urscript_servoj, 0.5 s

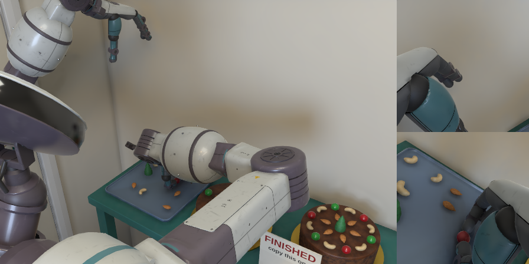R joints 117 11 -104 94 46 -80 100, 761 163 854, 5 -1 -100, 99 -12 5, 7, tips 24 37 133, 27 75 135, 9 54 91. L joints 102 47 -27 101 56 -97 22, 790 345 1289, 22 -1 -98, -97 12 -22, 119, tips 22 14 152, 30 -130 154, 6 -130 154. Torso joints 406. Camera -131 -520 1726, 71 48 -52, 55 -84 -2
servoj([2.0464, 0.1834, -1.8097, 1.6392, 0.8076, -1.3959, 1.7373]) # right
rq_move(241) # right
set_thumb([0.024, 0.037, 0.133]) # right
set_index([0.027, 0.075, 0.135]) # right
set_middle([0.009, 0.054, 0.091]) # right
servoj([1.7874, 0.8276, -0.4681, 1.7657, 0.9858, -1.7013, 0.3839]) # left
rq_move(0) # left
set_thumb([0.022, 0.014, 0.152]) # left
set_index([0.030, -0.130, 0.154]) # left
set_middle([0.006, -0.130, 0.154]) # left
set_torso([0.406])

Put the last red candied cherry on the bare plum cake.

servoj([2.0657, 0.1817, -1.8105, 1.6440, 0.8263, -1.4039, 1.7444]) # right
rq_move(252) # right
set_thumb([0.025, 0.041, 0.131]) # right
set_index([0.027, 0.071, 0.134]) # right
set_middle([0.009, 0.054, 0.083]) # right
servoj([1.7901, 0.8275, -0.4677, 1.7652, 0.9864, -1.7027, 0.3836]) # left
set_torso([0.405])
